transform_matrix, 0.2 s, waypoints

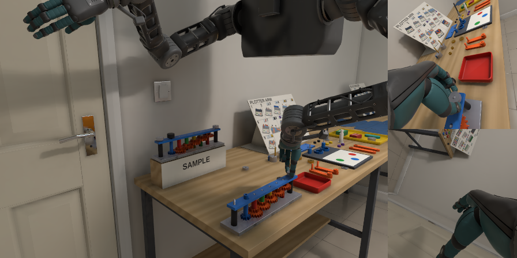R 745 -135 534, 53 -72 -44, 75 64 -15, 96, tips 15 -12 123, 21 106 124, 4 106 125, -13 107 122. L 123 128 91, 1 -1 -100, 80 61 0, 21, tips 16 -28 124, 23 -65 125, 6 -63 125, -10 -40 63. Base. Camera 923 579 451, -62 -75 -23, -77 64 -2
right matrix: -0.393 0.752 0.529 0.745 0.254 0.642 -0.724 -0.135 -0.884 -0.150 -0.443 0.534; gripper: 0.096; thumb: 0.015 -0.012 0.123; index: 0.021 0.106 0.124; middle: 0.004 0.106 0.125; ring: -0.013 0.107 0.122
left matrix: -0.606 0.795 0.008 0.123 0.795 0.607 -0.006 0.128 -0.010 0.002 -1.000 0.091; gripper: 0.021; thumb: 0.016 -0.028 0.124; index: 0.023 -0.065 0.125; middle: 0.006 -0.063 0.125; ring: -0.010 -0.040 0.063
base: 0.000 0.000 0.000

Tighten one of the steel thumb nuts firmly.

right matrix: -0.393 0.752 0.529 0.745 0.254 0.642 -0.723 -0.135 -0.884 -0.150 -0.443 0.534
left matrix: -0.248 0.969 0.005 0.122 0.969 0.248 -0.009 0.127 -0.010 0.002 -1.000 0.092; gripper: 0.006; thumb: 0.015 -0.043 0.120; index: 0.022 -0.059 0.123; middle: 0.006 -0.058 0.123; ring: -0.010 -0.040 0.060
